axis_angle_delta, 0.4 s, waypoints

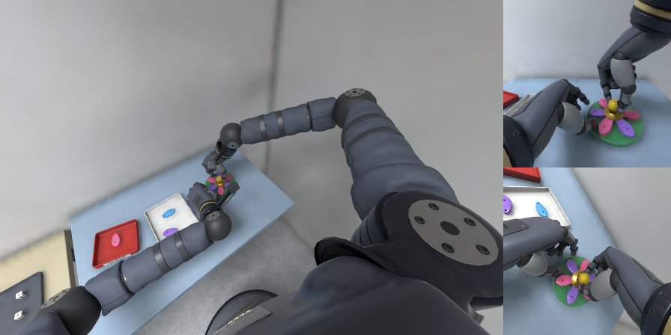R 533 -166 50, -15 -10 -98, 81 55 -17, 11, tips 15 29 124, 15 64 125, 7 45 63, -10 43 56, -22 42 51. L 515 -113 34, 52 -40 -75, -82 -49 -31, 18, tips 15 -23 125, 15 -71 126, 7 -43 74, -10 -40 66, -21 -39 59. Base. Camera 115 -42 587, 55 -36 -75, -54 -84 0

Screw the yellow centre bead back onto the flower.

right position: 0.1 -0.1 0.0; rotation: -0.01 0.00 -1.00 46.1; gripper: 0.0; thumb: 0.1 1.4 -0.4; index: 0.2 -1.5 -0.5; middle: 0.0 0.0 0.0; ring: 0.0 0.0 0.0; little: 0.0 0.0 0.0
left position: 0.1 0.0 -0.4; rotation: 0.97 0.20 0.09 0.4; gripper: 2.4; thumb: -0.5 0.5 0.0; index: 0.0 0.0 0.0; middle: 0.0 0.0 0.0; ring: 0.0 0.0 0.0; little: 0.0 0.0 0.0
base: 0.0 0.0 0.0
